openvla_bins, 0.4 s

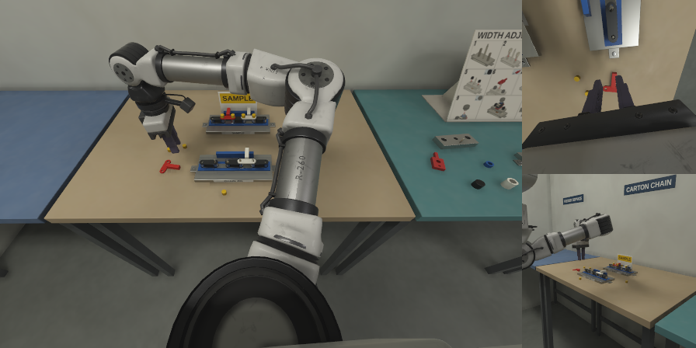R -248 -83 593, 5 62 79, 14 77 -62, 24. Camera 504, 0 -62 -78

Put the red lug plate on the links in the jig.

102 145 148 128 153 174 55
